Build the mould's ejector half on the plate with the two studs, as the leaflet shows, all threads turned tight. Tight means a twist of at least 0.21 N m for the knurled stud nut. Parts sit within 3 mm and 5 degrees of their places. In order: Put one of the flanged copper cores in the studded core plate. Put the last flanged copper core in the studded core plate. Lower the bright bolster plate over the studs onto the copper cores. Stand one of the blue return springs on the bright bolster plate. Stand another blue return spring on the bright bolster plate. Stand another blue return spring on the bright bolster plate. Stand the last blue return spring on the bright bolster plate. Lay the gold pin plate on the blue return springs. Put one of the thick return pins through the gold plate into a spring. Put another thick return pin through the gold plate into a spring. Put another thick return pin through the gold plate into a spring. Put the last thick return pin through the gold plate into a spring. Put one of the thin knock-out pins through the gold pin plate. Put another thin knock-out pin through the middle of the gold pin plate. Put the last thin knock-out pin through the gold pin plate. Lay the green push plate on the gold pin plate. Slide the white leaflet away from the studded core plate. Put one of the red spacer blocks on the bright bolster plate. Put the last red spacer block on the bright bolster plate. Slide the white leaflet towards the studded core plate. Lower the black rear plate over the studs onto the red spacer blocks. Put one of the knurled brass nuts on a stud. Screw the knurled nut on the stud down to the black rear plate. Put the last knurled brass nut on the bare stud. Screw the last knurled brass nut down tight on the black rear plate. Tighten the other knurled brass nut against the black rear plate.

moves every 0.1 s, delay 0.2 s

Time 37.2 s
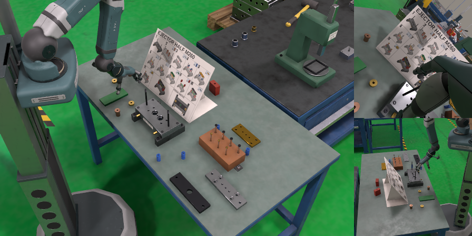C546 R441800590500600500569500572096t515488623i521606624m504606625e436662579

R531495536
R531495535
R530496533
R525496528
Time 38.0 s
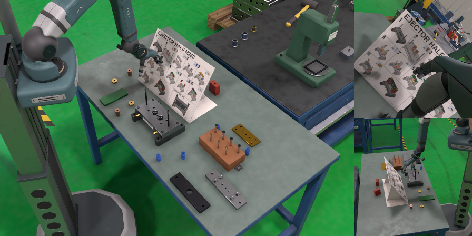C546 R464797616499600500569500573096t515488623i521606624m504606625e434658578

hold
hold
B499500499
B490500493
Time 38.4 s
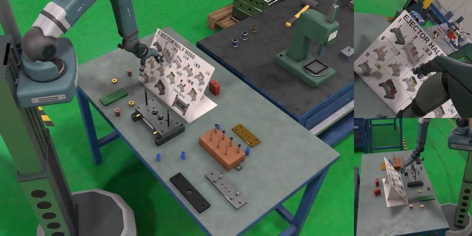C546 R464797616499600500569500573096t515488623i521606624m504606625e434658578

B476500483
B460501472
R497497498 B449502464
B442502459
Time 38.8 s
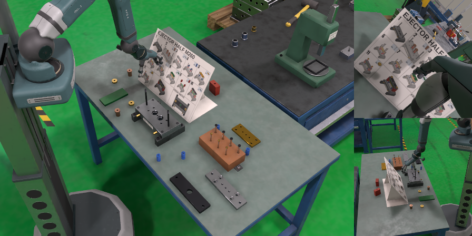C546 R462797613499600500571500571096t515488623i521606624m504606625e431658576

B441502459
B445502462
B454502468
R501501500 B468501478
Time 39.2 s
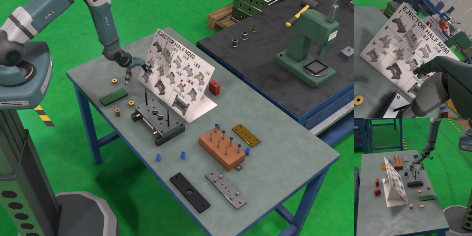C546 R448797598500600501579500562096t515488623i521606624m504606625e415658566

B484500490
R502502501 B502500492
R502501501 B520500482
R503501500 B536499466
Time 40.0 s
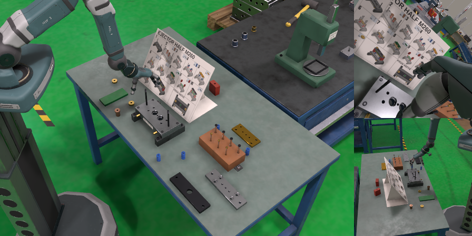C546 R464797578500600500587500549096t515488623i521606624m504606625e420658553

B555497445
B546498455
B532499469
B517500484
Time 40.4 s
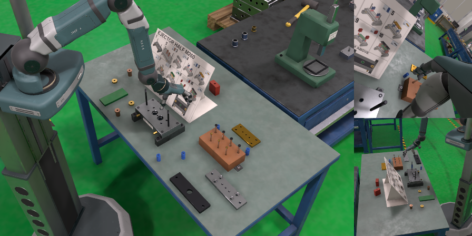C546 R496797552499600501594500533096t515488623i521606624m504606625e449658534

R496498503
hold
hold
hold
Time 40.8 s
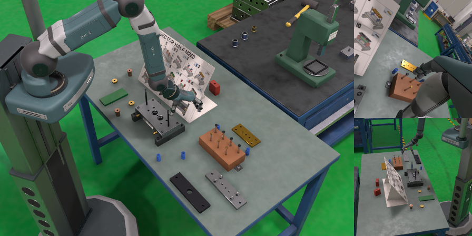C546 R503797545500600501596500529096t515488623i521606624m504606625e459658527

R501500499500500500500
hold
Ri501500500
R500500500i502500500m501500500
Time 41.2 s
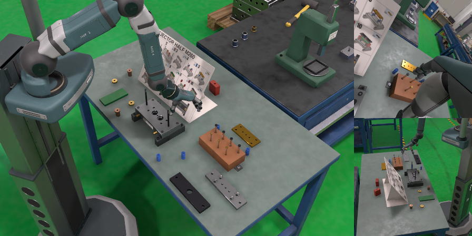C546 R503797545500600501596500530096t515488623i521606624m504606625e458658527

Ri502500500m502500500
Rm502500500
hold
hold
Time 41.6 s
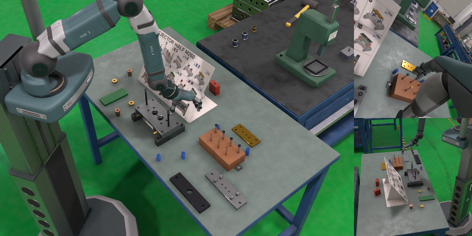C546 R503797545500600501596500530096t515488623i523605624m505606625e458658527

hold
R500500510500498500500t500502501i500497501m500498500
R499500522500495500500t500511501i500485501m500488500
R498500537500492500500t500512501m500488500
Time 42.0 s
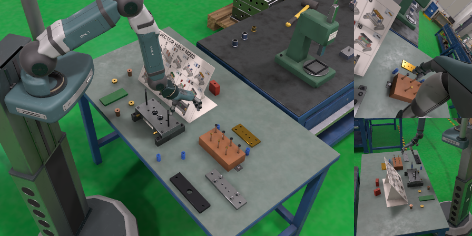C546 R503797546500600501595500530096t515488623i523605624m506606625e458658527

R497499548500490500500t500512501i501489500m500488500
R494499554500489500500i501490500m500488500
R491499556500488500500t500504499i500489500m500488500
R488499556500488500500t500503498i500489500m500488500
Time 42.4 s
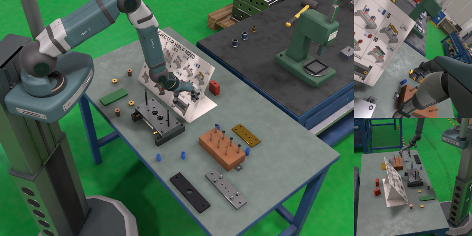C546 R503796561500600501591500541074t515502627i524589626m506592625e456659534

R486499556500489500500t500507499i500490500m500488500
R483499556501489500500t500509500i500495500m500495500
R481499555501489500500t500511500i500497500m500495500
R479499554500489500500t500501500i500498500m500499500
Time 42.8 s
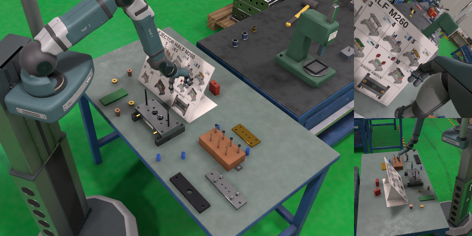C546 R498796584499600500583500555053t515508624i524575626m506576625e451661546

R477499553500489500500t500506499i500495499m500494499
R474499551500489500500t500504500i500499500m500499500
R472499551501489500500t500505500i500501500
R470499549501490500500t500505500i500499500m500499500
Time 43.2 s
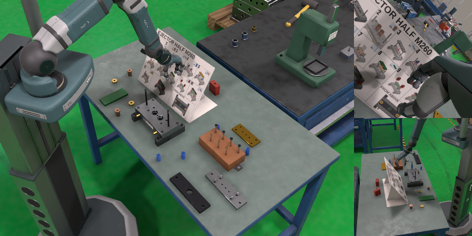C546 R489796606499600500573501568041t515516624i524571625m506572625e444663556

R468499548501490500500t500502500i500501500m500501500
R466499546500489500500
R464499545500489500500
R462499544500490500500
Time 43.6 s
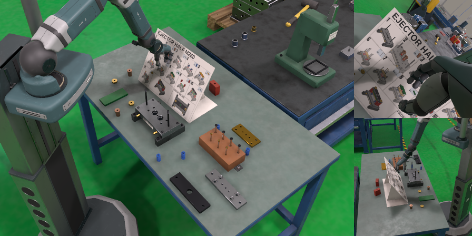C546 R477796625500600500562500578037t515520624i524572625m506573625e436666565

R461499543501490500500
R460499541501490500500
R458499539501490500500
R456499537500491500500
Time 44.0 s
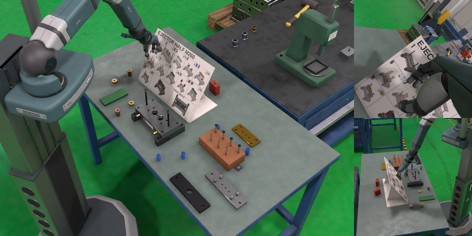C546 R462795643500600500550500587038t515520624i524573625m506574625e427669573

R455499536500491500500
R455499534500491500500
R456499531501491500500
R464499524501493500500
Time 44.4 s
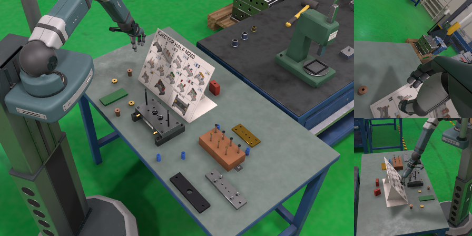C546 R444795658500600499538501593038t515520624i524573625m506574625e418673579

R473500516500495500500
R485500508
R494499503
hold
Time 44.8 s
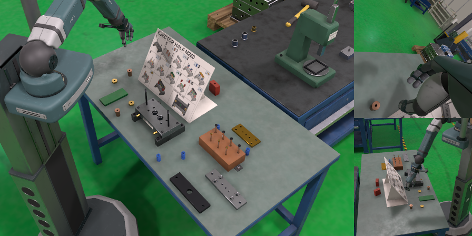C546 R431795667500600499529500596038t515520624i524573625m506574625e410676583

hold
hold
R500503500e500503500
R500509500e500509500
R500516499e500516500
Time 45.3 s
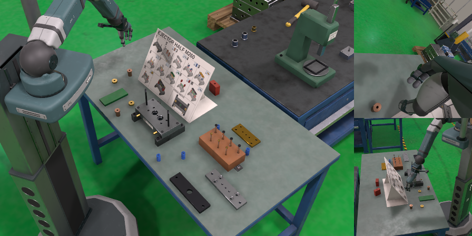C546 R431795667500600500529500596038t515520624i524573625m506574625e409676583

R500522499e500521500
R500526500e500525501
R500524500e500524501
R500522499e500522500
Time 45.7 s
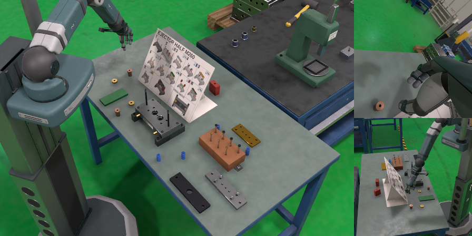C546 R431802667500600500529500596038t515520624i524573625m506574625e409682583

R500522499e500522500
R500521500e500521500
R500519500e500519500
R500518500e500518500
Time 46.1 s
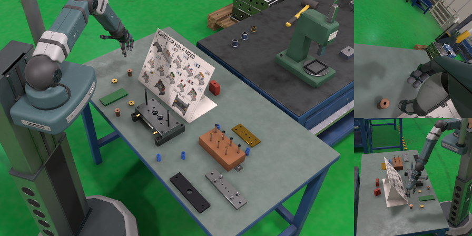C546 R431812667500600500529500596038t515520624i524573625m506574625e409692583

R500516500e500517500
R500517500e500518500
R499519500e500519500
R499519499e500519500
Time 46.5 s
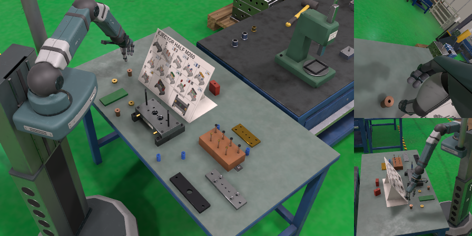C546 R431820668500600500529500596038t515520624i524573625m506574625e409700583

R500519500e500519500
R500518499e500518500
R500517499e500517500
R500516500e500517499
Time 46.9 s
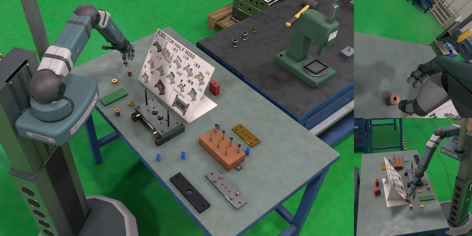C546 R431828667500600500529500596038t515520624i524573625m506574625e409708583

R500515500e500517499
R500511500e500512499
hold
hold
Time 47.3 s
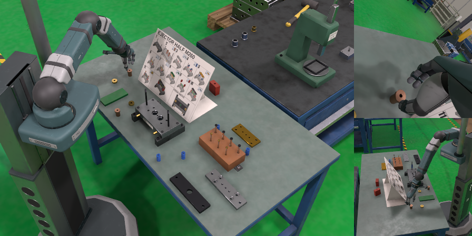C546 R431834667500600500529500596038t515520624i524573625m506574625e409715583

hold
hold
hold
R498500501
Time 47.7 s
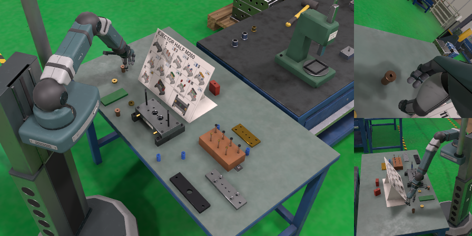C546 R431835667500600500529500596038t515520624i524573625m506574625e409716583

R492497506500498500500
R485494513500497500500
R479492519500496500500
R476494520500495500500
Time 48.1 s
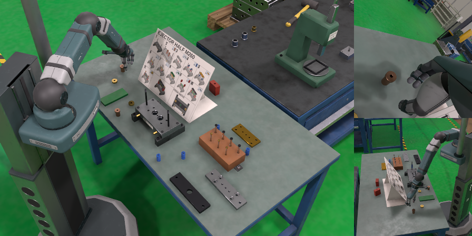C546 R429834669500600500527500596038t515520624i524573625m506574625e409716583

R481502515501496500500
R488510509501498500500
R494509504
hold
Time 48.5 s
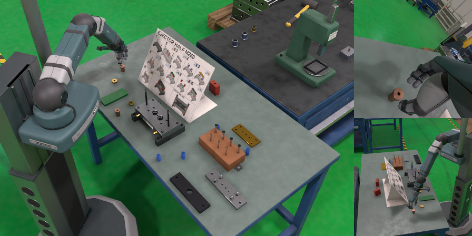C546 R421833676500600500522500598038t515520624i524573625m506574625e404719585

hold
hold
R500506500
R501513499
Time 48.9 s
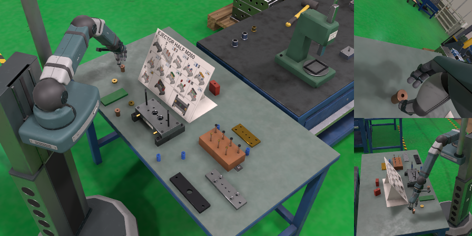C546 R420835677500600500522500598038t515520624i524573625m506574625e404721586

R501518499
R500517499
R500512500
hold
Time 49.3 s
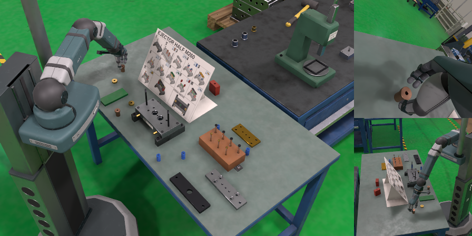C546 R420840677500600500522500598038t515520624i524573625m506574625e404725586

hold
Rt500505500i500495500m500495500
hold
Rt500505500i500495500m500495500
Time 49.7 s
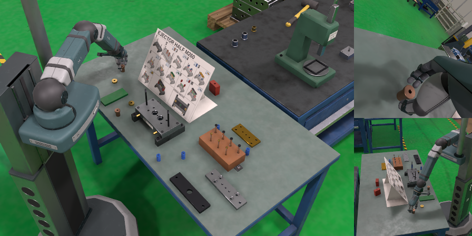C546 R420842677500600500522500598038t515520624i524573625m506573625e404728586

Rt500504500i500495500m500495500
Rt500504500i500495500m500495500
Rt499504500i500494500m500495500
Rt499500500i500494500m500495500
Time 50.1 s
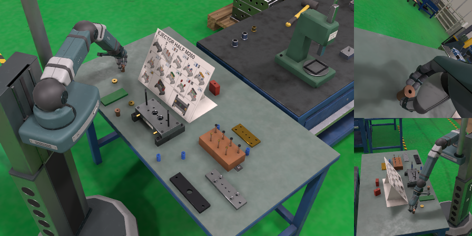C546 R420842677500600500522500598025t516526624i524566626m506566625e404728586

Rt500503499i499498499m500499499
Rt501510497i499497498m500497498
Rt502517495i499495498m500495497
R500498500t502516495i499494498m500494497
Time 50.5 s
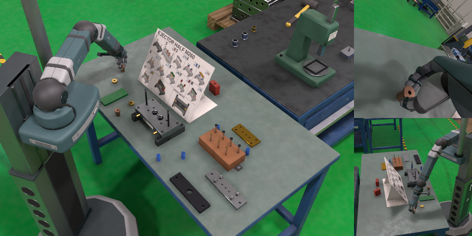C546 R420842677500600500522500598022t515527625i524563626m506564625e404728586

R500492500t501515496i499493498m500493497
R500483499i499492498
R505475495
R511470490500502500500
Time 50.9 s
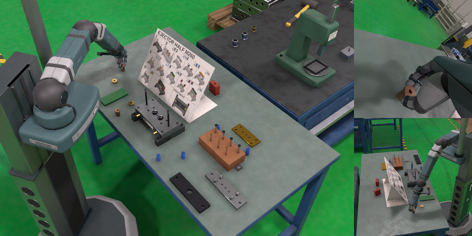C546 R420841677500600500522500598019t516529624i524563625m506564625e404727586

R519474482500504500500
R525480475500505500500
R531484468499506500500
R535483463499508500500
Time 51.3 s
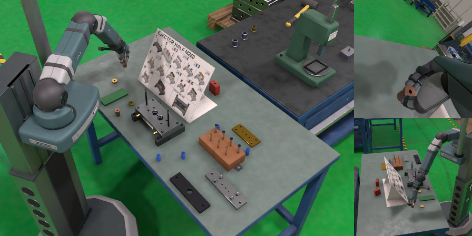C546 R425830671500600501525499597019t515529624i524563625m507564625e406715584

R536483459500508500500
R535482457500508500500
R533483456499508500500
R532482455499509500500
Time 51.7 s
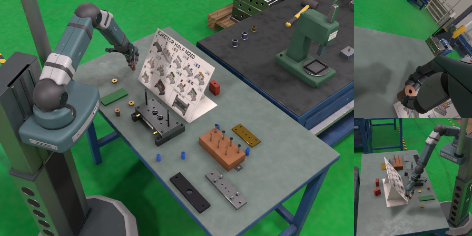C546 R439823656500600501535499594019t515529624i524563625m507564625e412703578

R531482454499509500500
R529482453500509500500
R526482451499509500500
R524481451499509500500
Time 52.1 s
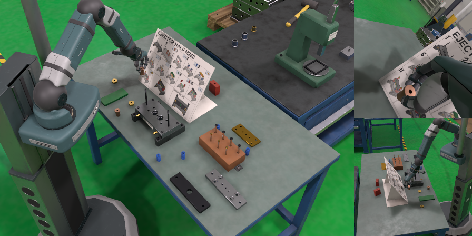C546 R452816638500600501547500588019t515529624i524563625m507564625e418691569

R522481450499509500500
R521481449500509500500t502514496
R518481448500509500500
R516481447499510500500
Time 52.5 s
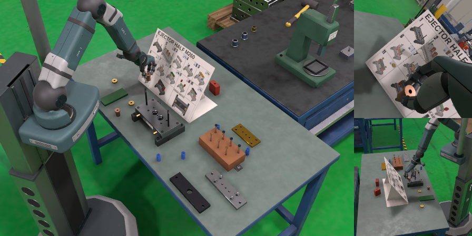C546 R461809618500600500558500582019t515529624i524563625m507564625e422681558

R513485446499510500500
R511491445499510500500
R508507448499510500500
R506524455500509500500
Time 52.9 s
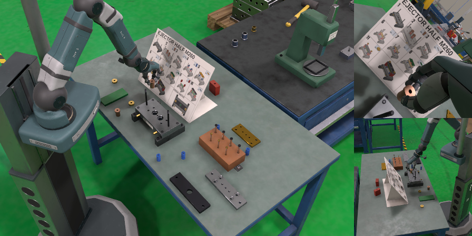C546 R466802596500600501569499573019t516529624i524563625m507564625e423671545

R504539469499506500500
R503545482499503500500
R502539492
R501528497
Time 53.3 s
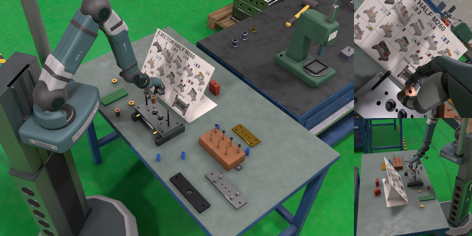C546 R468813581500600500576500565019t516529624i524563625m507564625e430674542

R500514499
hold
hold
hold
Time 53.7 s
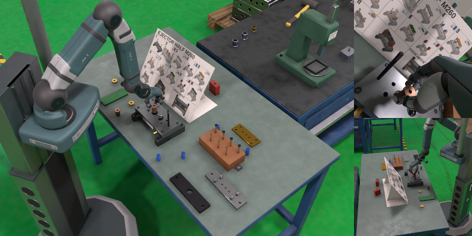C546 R469823579500600500576500565019t516529624i524563625m507564625e437684548

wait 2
R500502499502502500500
R501504499503504501500
R501505499503504501500
R501504499
R499505499
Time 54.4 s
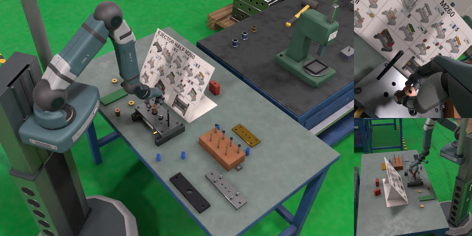C546 R469824579499600502578499563019t516529624i524563625m507564625e438685548

R500504500
R500502500
hold
hold
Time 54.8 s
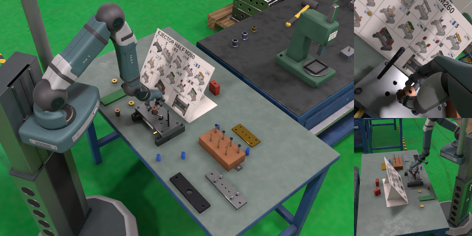C546 R469826579499600503579499561019t516529624i524563625m507564625e439687549

R500500500
Rt503514496m499493498
R500503500
R500507499
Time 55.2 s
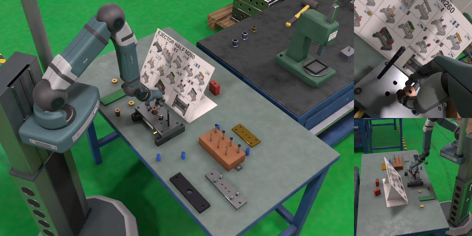C546 R469826579499600503579499561019t516529624i524563625m506564625e439687549

R500510499
R500511500t501512497i498493498m500495498
R500507500t500505499i499497499m500498499
Rt500499500i500501500m500501500
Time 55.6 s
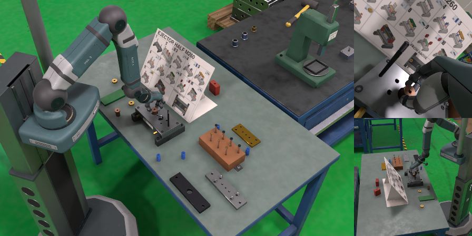C546 R469829579499600503579499561019t517529624i524563625m506563625e440689550

Rt500498500i501503500m500503500
Rt500496500i500504500m500505500
Rt499494500i500507500m500506500
Rt499496500
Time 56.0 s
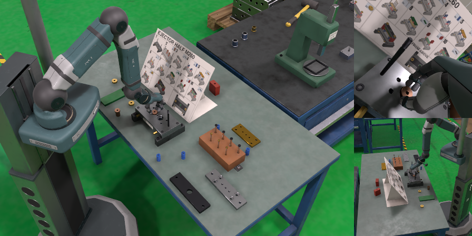C546 R469831579499600503579499561023t517527624i524565625m506566625e441691550

Rt499498500
Rt499500500m501501500
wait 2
R500494500
R500487500
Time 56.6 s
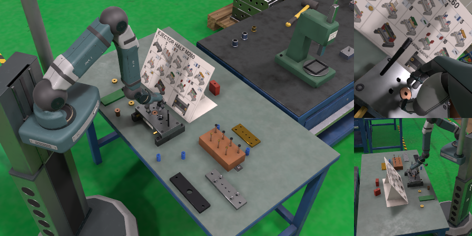C546 R469831579499600503579499561034t516522624i524571626m506571625e441691550

R499473500
R498461500
R495452502500498500500
R490450504499497500500
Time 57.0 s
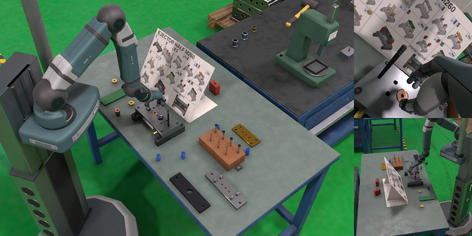C546 R469825579499600503579499561034t516522624i524571626m507571625e439686548

R481455509499494500500
R471463514499491500500
R460480518499489500500
R454496519499487500500t500498500i500502500m500502500
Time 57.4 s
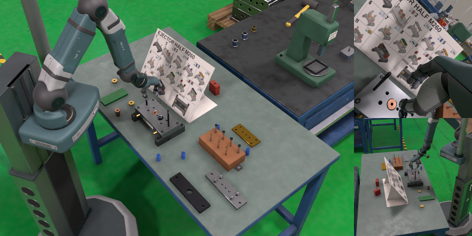C546 R465806581499600503576499565034t516522624i524571626m507571625e426670540

R451510517499486500500
R451518515499486500500
R451524512500486500500
R452527510500487500500
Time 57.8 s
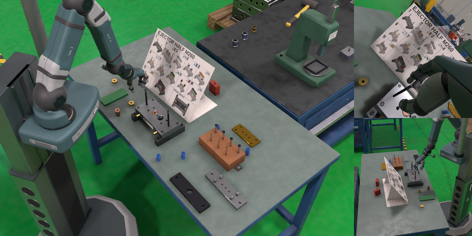C546 R447802588500600501563499577036t515521624i524573626m507573625e416665542

R458534507500488500500
R466541504499490500500
R476546502500493500500
R485546502500496500500
